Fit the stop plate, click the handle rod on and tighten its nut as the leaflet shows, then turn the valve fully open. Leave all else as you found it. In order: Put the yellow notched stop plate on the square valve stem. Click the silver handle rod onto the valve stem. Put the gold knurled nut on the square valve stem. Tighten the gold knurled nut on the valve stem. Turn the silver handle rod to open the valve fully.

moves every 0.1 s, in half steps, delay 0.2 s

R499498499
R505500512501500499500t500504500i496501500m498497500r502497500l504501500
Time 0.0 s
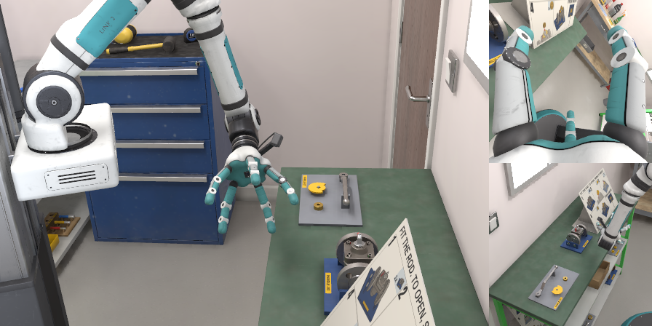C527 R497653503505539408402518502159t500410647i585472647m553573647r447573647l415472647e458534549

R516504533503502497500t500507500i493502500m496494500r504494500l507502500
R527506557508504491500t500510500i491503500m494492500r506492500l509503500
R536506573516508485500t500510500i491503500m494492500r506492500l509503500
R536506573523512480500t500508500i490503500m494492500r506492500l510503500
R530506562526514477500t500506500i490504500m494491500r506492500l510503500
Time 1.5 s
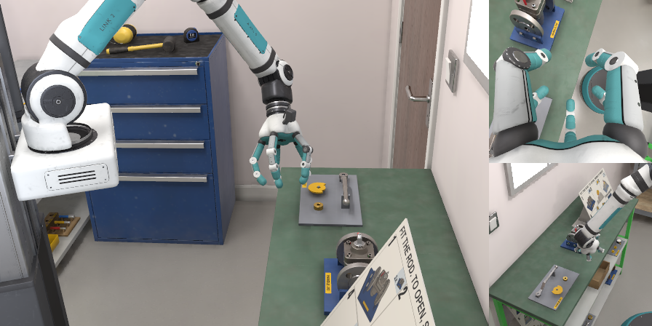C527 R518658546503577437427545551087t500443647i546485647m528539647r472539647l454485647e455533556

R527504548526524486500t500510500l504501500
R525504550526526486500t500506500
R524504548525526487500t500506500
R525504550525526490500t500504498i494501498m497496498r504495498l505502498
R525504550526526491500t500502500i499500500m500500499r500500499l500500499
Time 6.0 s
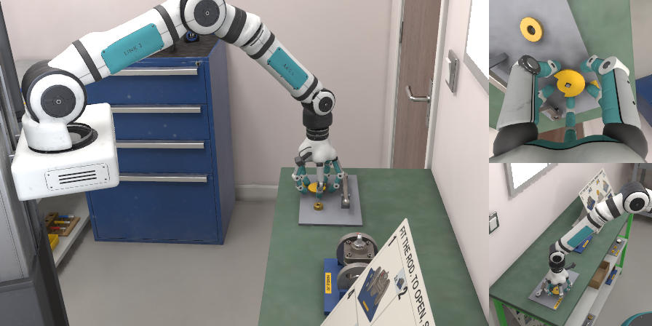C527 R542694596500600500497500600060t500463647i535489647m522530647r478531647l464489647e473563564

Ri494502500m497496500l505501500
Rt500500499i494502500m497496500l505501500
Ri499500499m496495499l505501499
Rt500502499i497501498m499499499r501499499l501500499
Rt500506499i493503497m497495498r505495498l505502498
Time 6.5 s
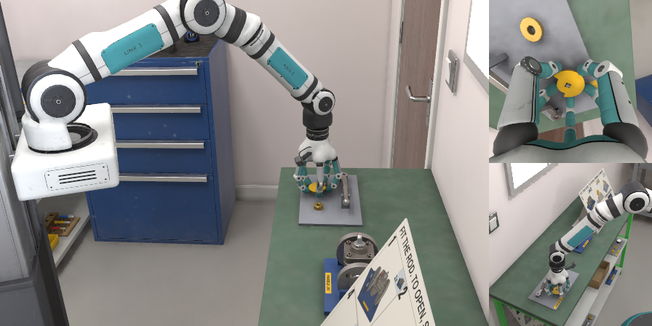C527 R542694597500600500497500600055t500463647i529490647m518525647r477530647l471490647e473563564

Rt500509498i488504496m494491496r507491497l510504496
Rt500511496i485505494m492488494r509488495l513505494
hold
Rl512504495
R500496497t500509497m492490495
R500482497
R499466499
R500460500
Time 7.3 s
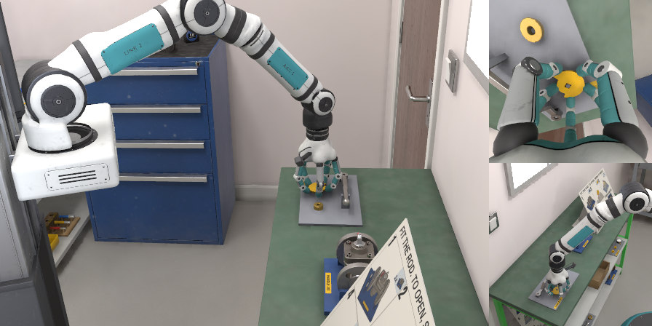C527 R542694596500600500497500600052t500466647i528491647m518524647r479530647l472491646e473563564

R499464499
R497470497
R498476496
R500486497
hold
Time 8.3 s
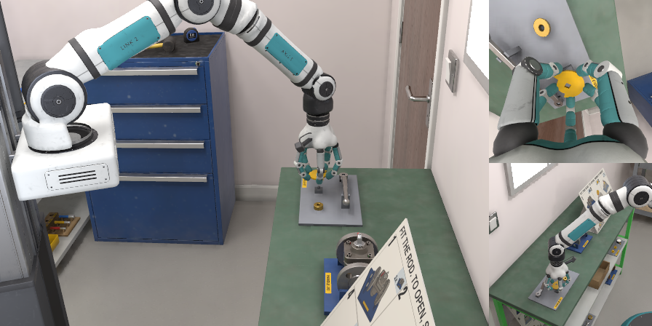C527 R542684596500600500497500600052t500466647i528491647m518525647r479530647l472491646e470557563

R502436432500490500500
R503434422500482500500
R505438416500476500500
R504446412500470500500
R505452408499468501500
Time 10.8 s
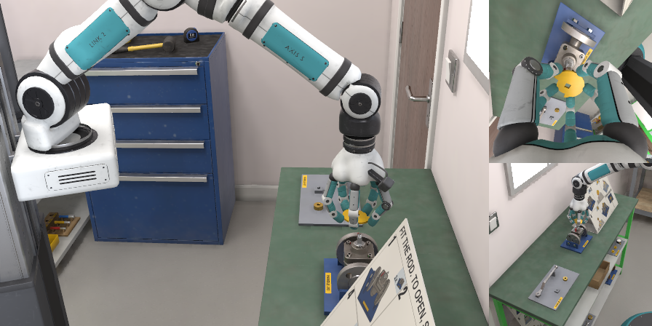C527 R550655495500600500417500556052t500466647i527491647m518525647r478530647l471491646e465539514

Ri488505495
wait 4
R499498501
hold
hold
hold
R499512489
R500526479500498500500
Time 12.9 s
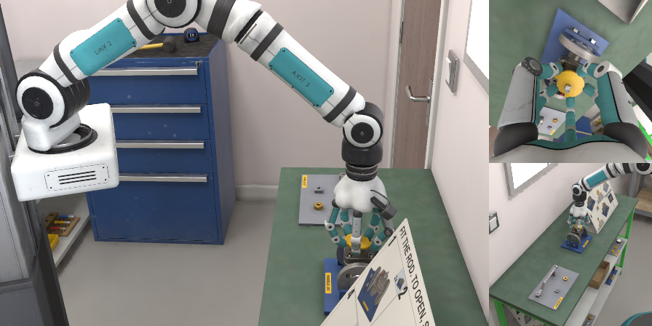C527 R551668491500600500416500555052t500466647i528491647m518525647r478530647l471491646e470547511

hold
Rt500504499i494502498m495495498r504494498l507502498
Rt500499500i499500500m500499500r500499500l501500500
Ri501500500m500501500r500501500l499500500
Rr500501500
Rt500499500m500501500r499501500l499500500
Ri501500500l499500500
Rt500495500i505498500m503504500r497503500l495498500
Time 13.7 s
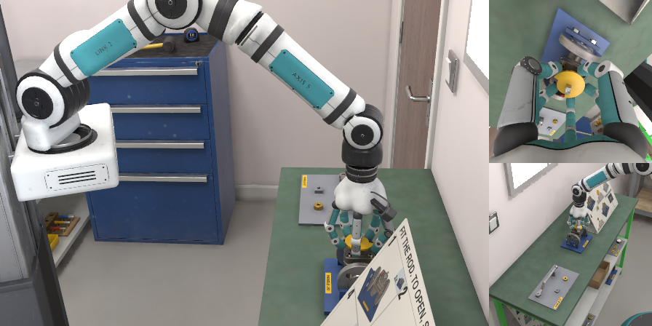C527 R551669491500600500416500555056t500464647i530491647m519527647r478532647l470491647e470547511

Rt500492500i512495499m507509499r496506500l490496500
R497498500t500494500i511496499m506508499r497504500
Rt500498500i507498500m504505500
Ri502499500m501501500r501499500
hold
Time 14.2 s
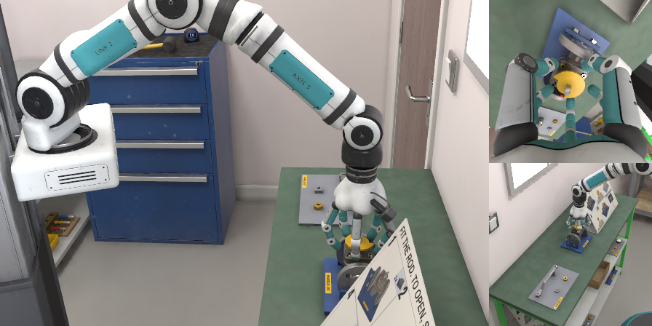C527 R551669492500600500416500555071t500457647i540487646m524534646r474536647l461487647e470547511

R497486500
R497466500
R497452500
R497448500
R497454500
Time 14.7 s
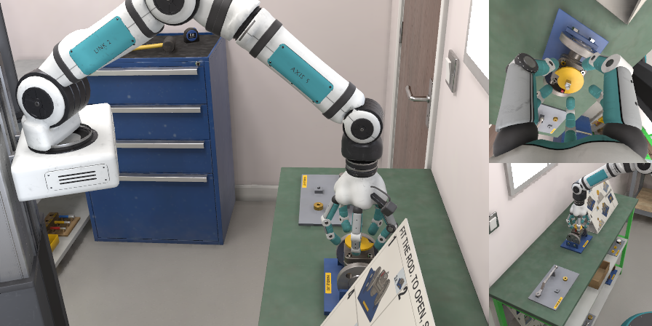C527 R551665491500600500416500555070t500457647i541487647m525535647r475535647l460487647e469545512

R497466500
R500478500
R500490500
hold
R497498500
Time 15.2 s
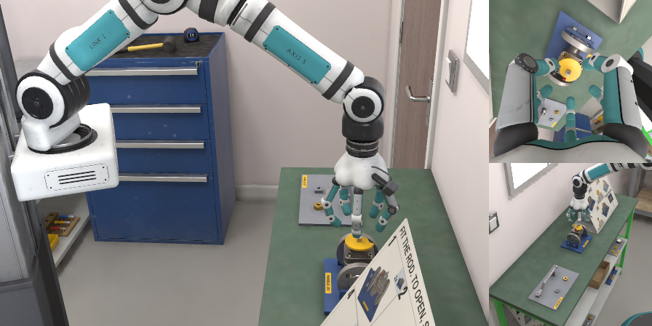C527 R551656491500600500416500555070t500457647i541487647m525535647r475535647l460487647e465541512

hold
Rt500498501i504499501m501502501r499501501l496499501
Rt500486503i516495503m508511503r492510503l484495502
Rt500474504i541487501m517523504r484521503l459487501
Rt500462500i563480485m524532500r477531500l437479485
Rt500468497i553483481r480528496l446483481
Rm512517496r487518496l468490483
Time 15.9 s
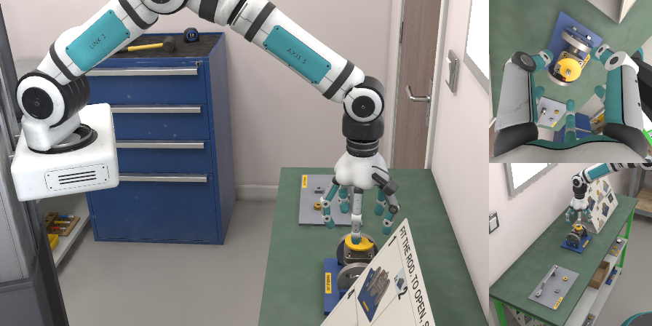C527 R551656491500600500416500555108t500438651i568478650m536550651r464549651l433478650e465541512

Rt500490497i514495489l487496490
Rl495498495
Ri503499497
R497498503t500504500m500499499r501499500
R500490521500502497500t500510500m498496499r503496500
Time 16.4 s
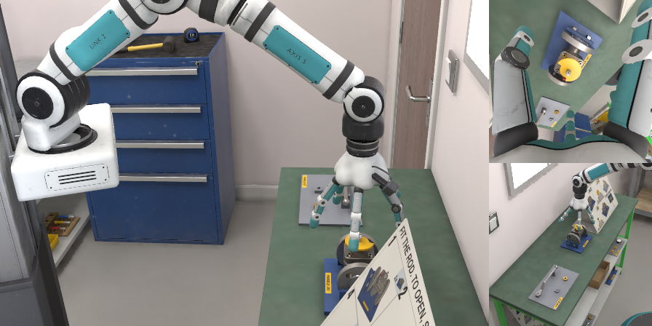C527 R551656491500600500416500555159t500410647i612463630m552572647r447573647l390464632e465541512

R501482544500504492500t500513500m496494500r505494500
R502478558498510482500t500511500m495493500r506492500
R500480557497518476500t500507500m494492500r506492500
R500484554500522473500t500505500m493491500r506492500
R500488548503526473500t500504500m493491500r506492500
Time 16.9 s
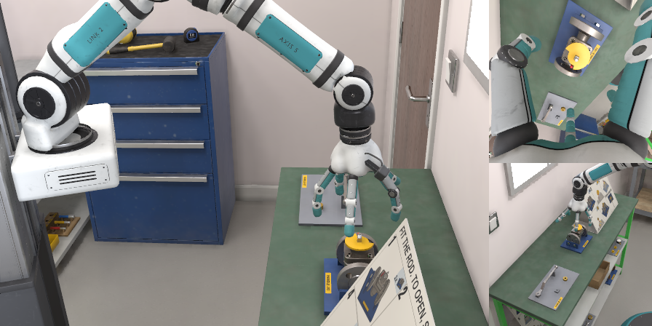C527 R552652501509600498420509560142t500424647i613463629m547565647r453565647l390464632e462536517

R499492543506528476500t500505500m493491500r506492500
R501494538507528477500t500506500m494491500r506492500
R500496535509528478500t500507500m494491500r506492500
R500496535512528478500t500507500m493491500r506491500
R499496534513528479500t500507500m493491500r506491500
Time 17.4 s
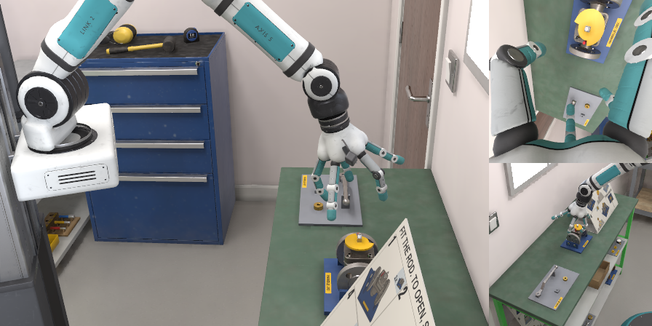C527 R553650513532595497442522578115t500432647i613463629m537551647r462552647l390464632e454527523

R499496534515528481500t500508500m493491500r506491500
R500500535516526479500t500508500m493491500r507491500
R500500535517526478500t500508500m493490500r507491500
R499500534519526479500t500508500m493490500r507490500
R499502531519524482500t500510500m493490500r507490500
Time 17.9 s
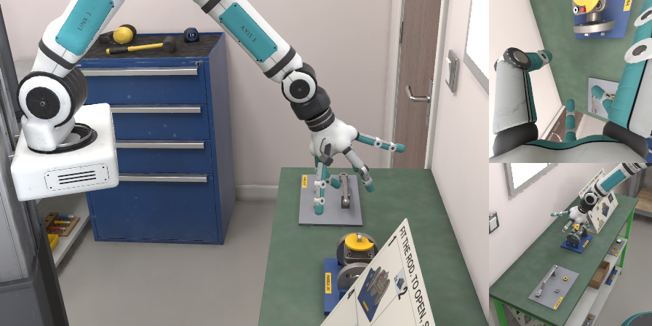C527 R554650522547588498467520592088t500443647i613463629m528539647r470541647l390464632e450524527

R500502530518522483500t500511500m493490500r507490500
R502502528519518485500t500511499m493490499r507491499
R499502528519518485500t500511499r507491499
R499504531522518485500t500511500m496495500r504495500
R500504533525518482500t500511500m497496500r503496500
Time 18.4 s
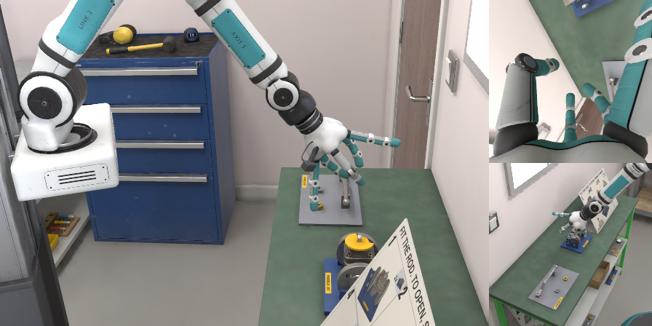C527 R555650532563578501493505600051t500460646i613463629m517523647r482525647l390464632e450523530

R500504533526520483500t500511500r503496500
R500504533527520484500t500501499m498498499r502497499l497499497
R502502534529520489500t500500501m500499500r501499500
R500502535531520493500t500502500r500499500
R502502537531518498500
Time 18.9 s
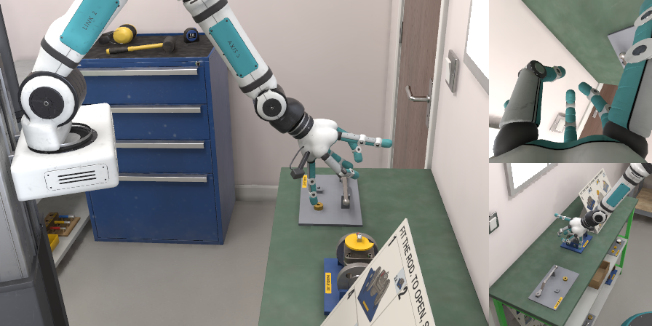C527 R556651540573568505509483598034t500473646i613463629m513519646r486519647l390464632e452525533

R502502537531518504500t500501500
R503502535529520510500t500503499i499500501m498497499r503497499l498499498
R502502534528520514500t500502500i501500500m500501500r501500500l497499497
R502500534525520517500i500500501m499499499r501499499
R503500532522520520500m501502500r499502500l496499496
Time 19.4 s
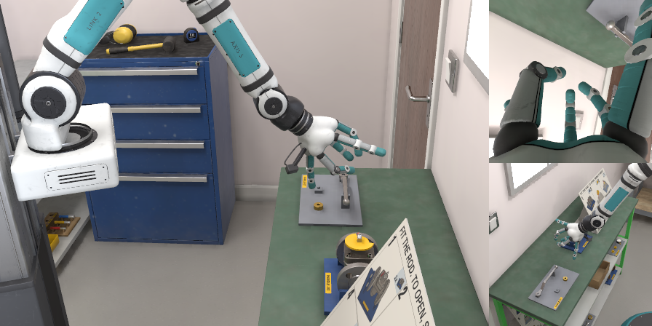C527 R557653552573567510530455584030t500475646i613463629m513517646r487517646l391464632e453527537

R503500532522520523500t500501500i499500500r499501500
R503502532521520524500
R503502532520522523500
R503500532517522523500
R503500535517522523500i500500501
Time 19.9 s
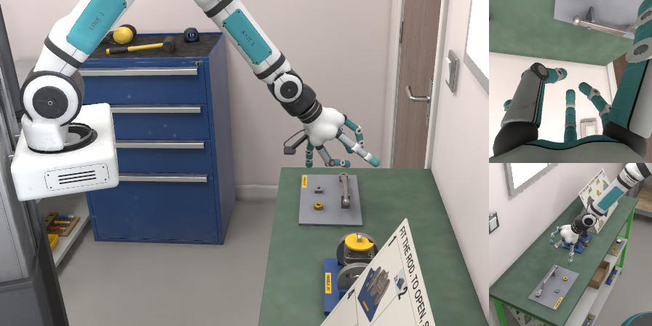C527 R558654561560579512555448565030t500477646i612464629m514519646r487518646l390464632e454527540

R503500535515524522500
R502500534514526523500i500500501
R502500534511526523500
R505502534510528522500
R505502534510528522500i501500499
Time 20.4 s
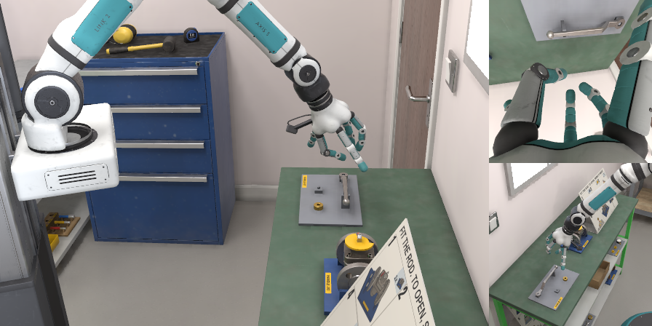C527 R559654571545589512579455542030t500477646i612463630m514519646r487518646l390464632e456530544

R505502534510528522500
R503504532507528522500
R503506535504528522500i502499498
R505508537503528524500
R505514539500528524500
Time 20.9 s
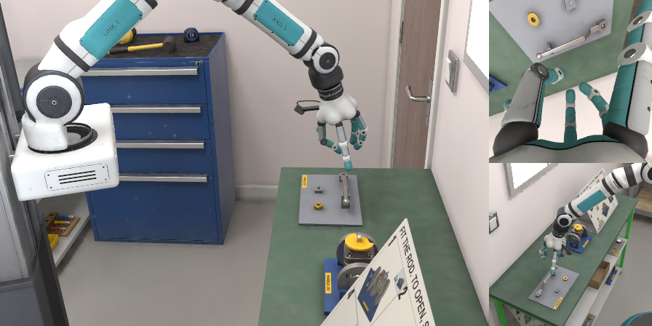C527 R559656581527596508595472515030t500477646i611464631m514519646r487518646l390464632e461537549

R505520539497524524500i501500499
R505526537496520526500
R504534531494516522500
R501542520495510514500
R499544510499506507500i502499498
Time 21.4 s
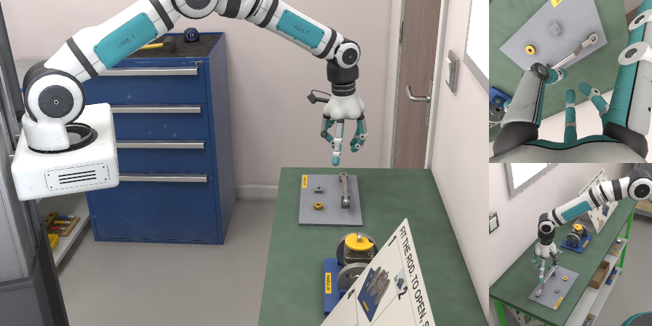C527 R560661591507600502600493494030t500477646i612464630m514519646r487518646l390464632e470553557

R499536501500502503500
R499524499
Ri501500499
R500502497
hold
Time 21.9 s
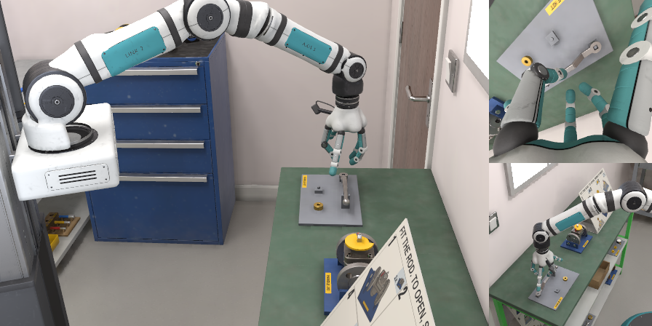C527 R561672594500600500599500488030t500477646i613463629m514519646r487518646l390464632e475565560

hold
R497496497
hold
hold
hold
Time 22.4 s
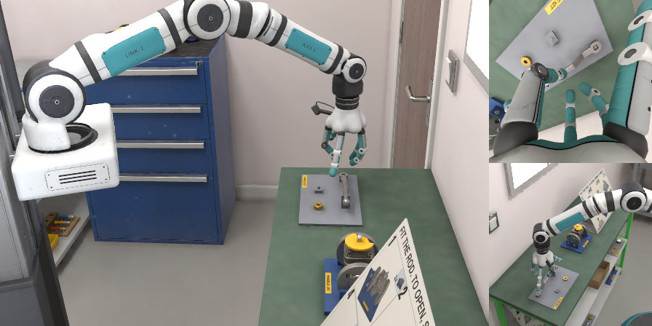C527 R561672594500600500599500489030t500477646i611464631m514519646r487518646l390464632e475565560

hold
hold
R498498496
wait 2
R500516497
R500536497
R500546497
R500542497
R497536497
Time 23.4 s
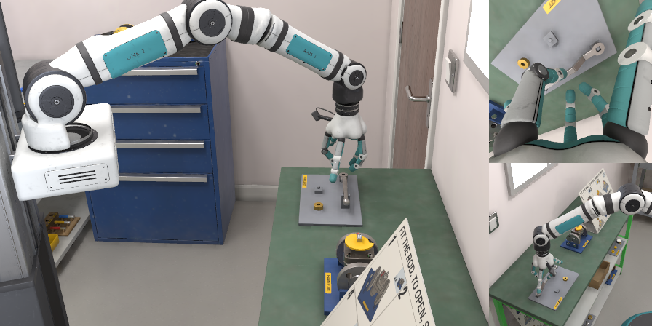C527 R561676594500600500599500489030t500477646i611464631m514519646r487518646l390464632e476568560

R497526497
R499520499
R500516497
R498508496
R497500497
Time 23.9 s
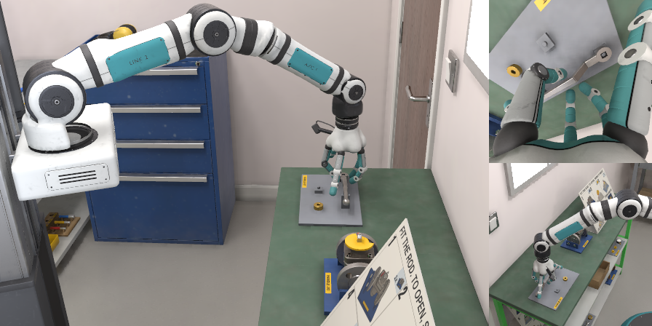C527 R561687594500600500599500489030t500477646i611464631m514519646r487518646l390464632e478574561

hold
Rt500501500m499499500r500499500l497499497
Rt500504500m497497500r502497500
hold
Rt500504500m497496500r503497500
Rt500504500m498496500r503497500
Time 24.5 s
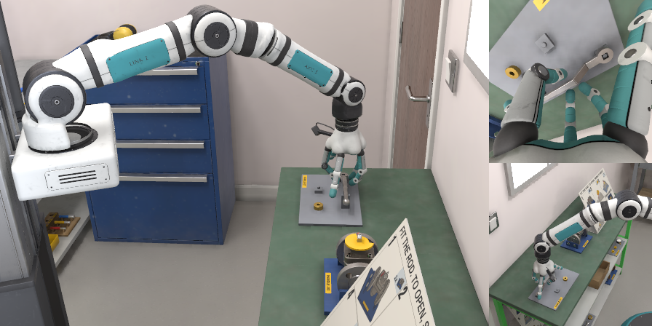C527 R561687594500600500599500489030t500478646i611464631m514519646r487518646l390464632e478575561

Rt500504500m498496500r503497500
Rt500504500m497496500r502496500
Rt500504500m497496500r502496500
Rt500504500m500500499r503496500
R497498497500502500500t500504498m497496498r502497498
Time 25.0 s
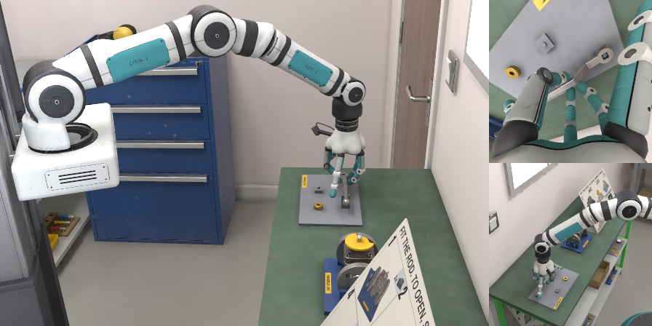C527 R561687594500600500599500489016t500485646i611464631m510513647r491513647l390464632e478575561

Rt500514491i499500501m492488492r508489492l500500499
Rt500522484i496501504m487481486r512482486l503501502
R500498497t500524481i493502506m487480484r513481484l505502504
Rt500524482i493502506m488481485r512481484l505501504
R500494497i493502505r512481485l503501502
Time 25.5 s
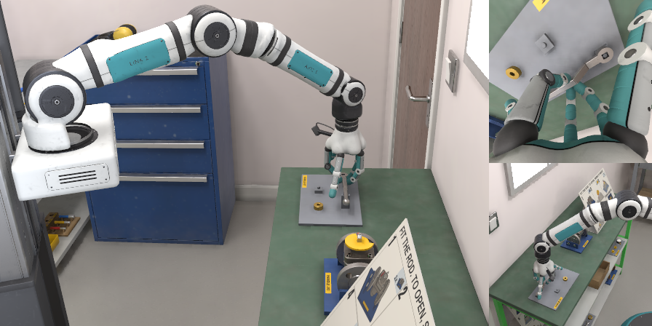C527 R561687594500600500599500488010t500488646i610464632m507511646r493511646l393465634e478575561

R499480499i495502504m489481486r511481485l501500501
R499466499
R497460497i496501503l503501502
R497462497i498500501r511480485l502501501
R500466497
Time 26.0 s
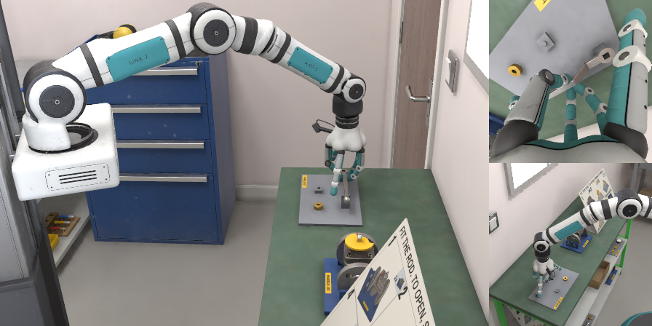C527 R561684594500600500599500488009t500488645i602467639m507511645r494511645l399467639e477573561

R499476499m489480486l502501501
R499486499m490480486l504501502
R497494497r510480485l505501503
hold
Rl504501502
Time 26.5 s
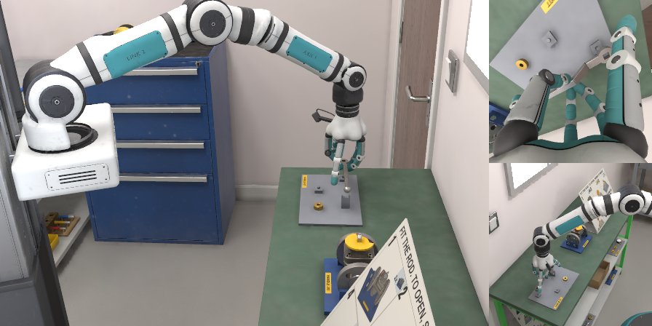C527 R561677594500600500599500488009t500488645i596468643m507511646r494511646l403469641e476568560

R497492495
R495478479
R489462461r510479485l502501501
R483446439500508500500
R479438425500516500500
